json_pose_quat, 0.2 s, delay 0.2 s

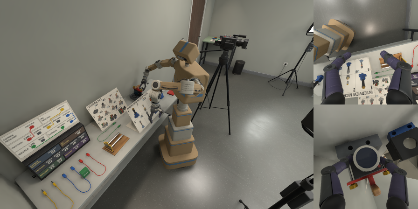R 423 -461 934, 40 67 -63, -59 71 38, 61, tips 0 -39 145, 0 39 146. L 399 395 1198, 0 0 -100, 83 55 0, 73, tips 0 45 146, 0 -45 147. Base. Camera 558 1231 2033, -15 -76 -63, -98 20 0
{"right": {"position": [0.423, -0.461, 0.934], "rotation": [0.311, -0.233, 0.872, 0.299], "gripper": 0.061, "thumb": [0.000, -0.039, 0.145], "index": [0.000, 0.039, 0.146]}, "left": {"position": [0.399, 0.395, 1.198], "rotation": [0.001, -0.472, -0.882, -0.001], "gripper": 0.073, "thumb": [0.000, 0.045, 0.146], "index": [0.000, -0.045, 0.147]}, "base": [0.000, 0.000, 0.000]}

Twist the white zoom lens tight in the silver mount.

{"right": {"position": [0.422, -0.461, 0.933], "rotation": [0.336, -0.264, 0.873, 0.237], "gripper": 0.062, "thumb": [0.000, -0.039, 0.146]}, "left": {"gripper": 0.074}}
